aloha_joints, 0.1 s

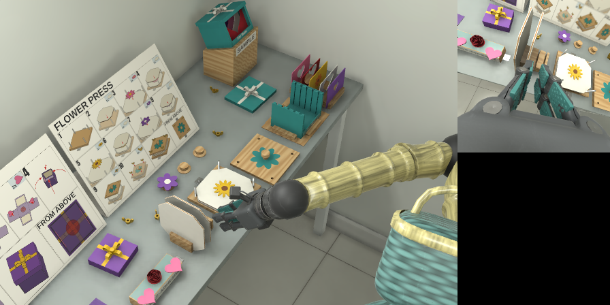R joints 81 47 102 135 52 75 61, 641 -25 934, 60 34 -73, 49 -87 0, 15. Torso joints 540. Base. Camera -182 441 2143, 60 -35 -72, -50 -87 0
[1.414, 0.818, 1.778, 2.361, 0.912, 1.308, 1.059, 0.13, 0.540, 0.000, 0.000, 0.000]

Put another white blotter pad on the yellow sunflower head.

[1.429, 0.760, 1.763, 2.374, 0.892, 1.391, 1.145, 0.13, 0.540, 0.000, 0.000, 0.000]
